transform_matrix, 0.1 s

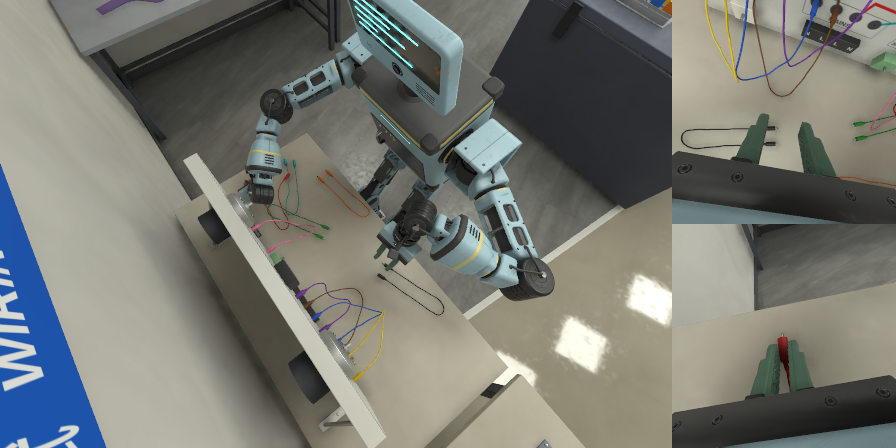R 580 -311 40, 3 -75 -67, -100 -4 -1, 12. L 410 294 256, 43 3 -90, 8 -100 0, 37. Base. Camera 657 403 1133, -22 -30 -93, -80 60 -1
right matrix: 0.019 -0.999 0.031 0.580 -0.665 -0.036 -0.746 -0.311 0.747 -0.006 -0.665 0.040; gripper: 0.012
left matrix: 0.899 0.082 0.430 0.410 0.075 -0.997 0.033 0.294 0.431 0.003 -0.902 0.256; gripper: 0.037
base: 0.000 0.000 0.000

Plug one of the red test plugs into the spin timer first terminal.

right matrix: 0.049 -0.998 0.051 0.573 -0.662 -0.071 -0.746 -0.309 0.748 0.003 -0.664 0.090; gripper: 0.000
left matrix: 0.911 0.116 0.396 0.409 0.106 -0.993 0.047 0.292 0.399 -0.001 -0.917 0.261; gripper: 0.041
